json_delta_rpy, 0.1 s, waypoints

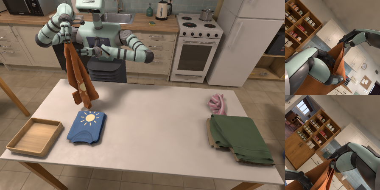R 587 27 1284, 59 17 -79, 76 22 61, 0, tips 12 41 102, 18 49 106, 2 46 104. L 541 16 1213, 36 -92 17, -87 -39 -29, 37, tips 13 -14 104, 18 -65 105, 3 -64 105. Base. Camera 1262 443 1610, -72 -4 -70, -8 100 2

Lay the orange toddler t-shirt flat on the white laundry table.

{"right": {"position": {"x": 0.0, "y": 0.4, "z": 0.0}, "thumb": {"thumb_x": 4.7, "thumb_y": 23.7, "thumb_z": -14.4}, "index": {"index_x": -1.2, "index_y": -23.0, "index_z": -11.3}, "middle": {"middle_x": 1.3, "middle_y": -8.7, "middle_z": -4.2}}, "left": {"position": {"x": 2.5, "y": -12.2, "z": 1.5}, "rotation": {"roll": 0.4, "pitch": -0.3, "yaw": 0.2}, "thumb": {"thumb_x": 0.0, "thumb_y": -0.1, "thumb_z": 0.3}, "index": {"index_x": 0.3, "index_y": 0.4, "index_z": 0.1}, "middle": {"middle_x": 0.5, "middle_y": -0.1, "middle_z": 0.2}}, "base": {"forward": -0.1, "left": -0.5, "turn_left": 0.0}}
